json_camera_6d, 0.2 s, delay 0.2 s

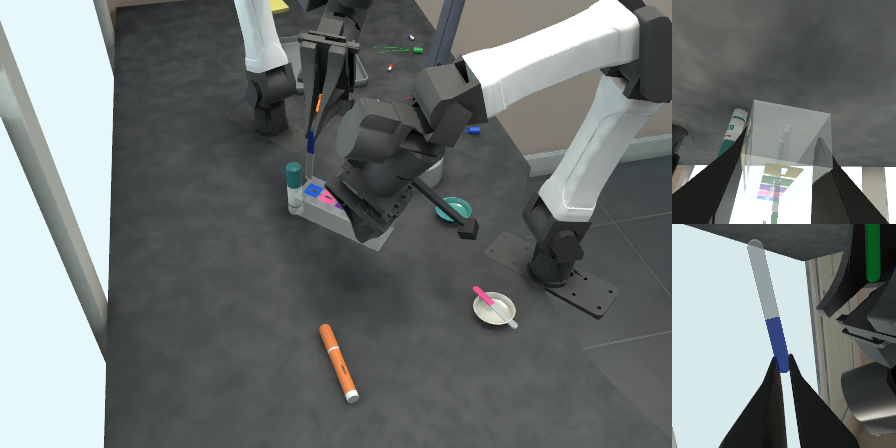R -31 -125 888, -26 85 -46, 97 22 -14, 9. L 51 2 947, -45 36 82, -51 65 -57, 50. Camera 768, -1 -72 -69
{"right": {"position": [-0.031, -0.125, 0.888], "rotation": [0.014, 0.479, 0.878, 0.966, 0.221, -0.136], "gripper": 0.009}, "left": {"position": [0.051, 0.002, 0.947], "rotation": [0.733, 0.672, 0.105, -0.511, 0.645, -0.568], "gripper": 0.050}}

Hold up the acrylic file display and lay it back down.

{"right": {"position": [-0.029, -0.122, 0.889], "rotation": [0.028, 0.475, 0.879, 0.967, 0.211, -0.144], "gripper": 0.000}, "left": {"position": [0.051, 0.002, 0.947], "rotation": [0.735, 0.670, 0.105, -0.510, 0.647, -0.567], "gripper": 0.040}}
